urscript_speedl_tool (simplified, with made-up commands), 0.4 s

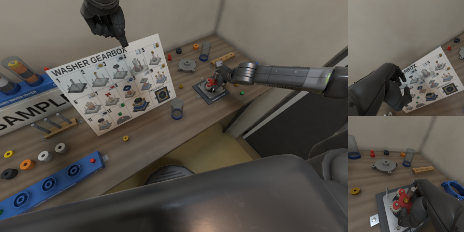R 207 517 489, -34 94 8, 21 0 98, 23, tips 17 20 106, 17 73 108, 6 44 68, -10 41 60, -22 40 54. L -151 223 363, 1 100 0, 60 0 -80, 6, tips 17 -32 106, 18 -62 108, 6 -44 75, -10 -40 66, -22 -39 59. Base. Head -12 59. Camera 566, 0 87 49, 100 0 0

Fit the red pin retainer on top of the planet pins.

right: speedl(in_tool([0.000, 0.000, 0.000, 0.00, 0.00, 0.00]), a=5)
right: rq_move(199)
right: set_thumb([0.000, -0.005, 0.002])
right: set_index([-0.001, 0.004, 0.000])
right: set_middle([0.000, 0.000, -0.003])
right: set_ring([0.000, 0.000, 0.000])
right: set_little([0.000, 0.000, 0.000])
left: speedl(in_tool([0.000, 0.000, 0.000, 0.00, 0.00, 0.00]), a=5)
left: rq_move(240)
left: set_thumb([0.000, 0.000, 0.000])
left: set_index([0.000, 0.000, 0.000])
left: set_middle([0.000, 0.000, 0.000])
left: set_ring([0.000, 0.000, 0.000])
left: set_little([0.000, 0.000, 0.000])
set_base([0.000, 0.000, 0.000])
set_head([0.00, 0.00])
